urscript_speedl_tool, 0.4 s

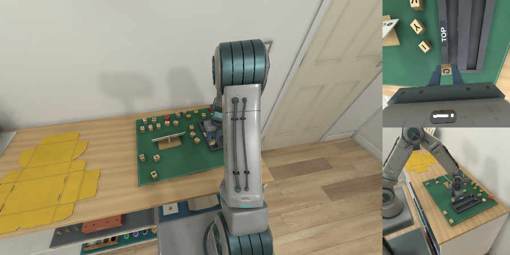R 106 647 530, -11 99 -3, 94 11 31, 25. Base. Camera 718, 0 72 69, 100 0 0

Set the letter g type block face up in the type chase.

speedl(in_tool([0.002, 0.031, 0.013, 0.00, -0.01, 0.08]), a=5)
rq_move(216)
set_base([0.000, 0.000, 0.000])
